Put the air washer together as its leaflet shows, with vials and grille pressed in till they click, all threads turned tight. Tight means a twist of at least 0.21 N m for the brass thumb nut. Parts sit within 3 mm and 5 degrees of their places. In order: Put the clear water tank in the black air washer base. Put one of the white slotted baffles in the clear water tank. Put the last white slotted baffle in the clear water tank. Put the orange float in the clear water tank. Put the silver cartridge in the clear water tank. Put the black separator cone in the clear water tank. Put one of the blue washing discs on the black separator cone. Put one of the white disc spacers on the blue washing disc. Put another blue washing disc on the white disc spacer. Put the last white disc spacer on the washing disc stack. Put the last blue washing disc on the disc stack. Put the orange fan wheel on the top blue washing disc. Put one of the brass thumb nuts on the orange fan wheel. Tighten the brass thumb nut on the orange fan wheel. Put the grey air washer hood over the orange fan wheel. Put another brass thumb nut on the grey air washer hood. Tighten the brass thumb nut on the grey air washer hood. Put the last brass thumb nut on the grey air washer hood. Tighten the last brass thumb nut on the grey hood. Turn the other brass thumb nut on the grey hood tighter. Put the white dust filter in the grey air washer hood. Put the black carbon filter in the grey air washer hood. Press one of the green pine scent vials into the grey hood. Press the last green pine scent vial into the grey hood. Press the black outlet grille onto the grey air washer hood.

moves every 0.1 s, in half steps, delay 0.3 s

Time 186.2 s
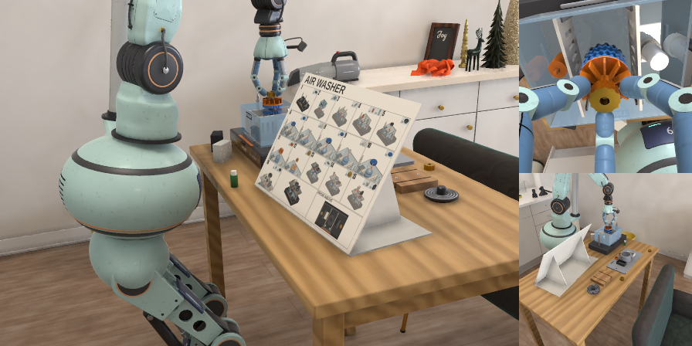C519 R508573641500600500475500403031t500476647i520512646m480511647e460453596

R500500500500382500500
R500500500500384500500i501501500m500500499
R500500500498382501500
R500500500498384501500
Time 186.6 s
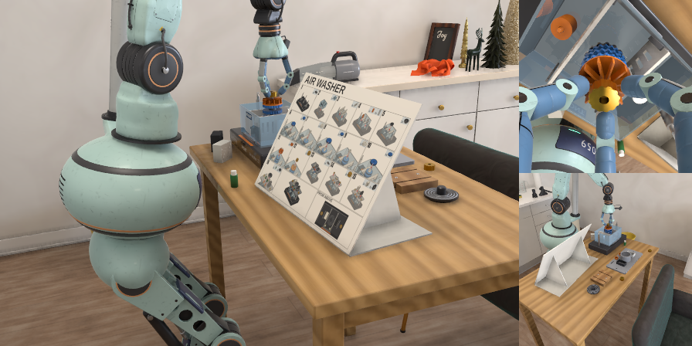C519 R508573641500600500557500418033t500475647i521512646m478513647e460453596

R500500500500382500500
R500500500500382500500
R500500500500382500500
R500500500500382500500
